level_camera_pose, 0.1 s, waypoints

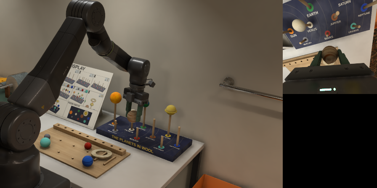R 6 580 1323, -6 100 -7, 73 0 -68, 51. Base. Camera 731, 2 34 94, 100 -7 0
R501645581494600493573500432051 B500500500

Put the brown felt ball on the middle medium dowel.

R517641590494600494572500430050
